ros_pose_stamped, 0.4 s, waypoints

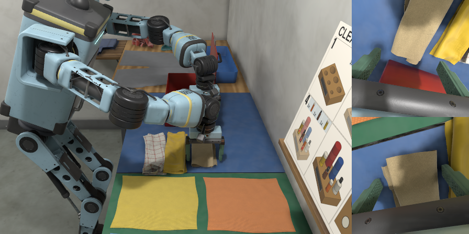R 555 -263 20, 1 -1 -100, -100 1 -1, 107. L 558 -81 99, -1 -1 -100, -99 -14 1, 101. Base. Camera 460 -1313 769, -1 87 -48, 100 1 0
right_pose: {position: {x: 0.5550, y: -0.2633, z: 0.0203}, orientation: {x: -0.704, y: 0.711, z: -0.005, w: 0.000}}
right_gripper: {position: 0.1068}
left_pose: {position: {x: 0.5582, y: -0.0806, z: 0.0991}, orientation: {x: 0.754, y: -0.657, z: -0.002, w: 0.006}}
left_gripper: {position: 0.1009}
base: {forward: 0.0000, left: 0.0000, turn_left: 0.000}

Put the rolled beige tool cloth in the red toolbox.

right_pose: {position: {x: 0.5550, y: -0.2627, z: 0.0117}, orientation: {x: -0.704, y: 0.711, z: -0.005, w: 0.001}}
left_pose: {position: {x: 0.5574, y: -0.0806, z: 0.0916}, orientation: {x: 0.754, y: -0.657, z: -0.002, w: 0.006}}
base: {forward: 0.0000, left: -0.0001, turn_left: 0.000}
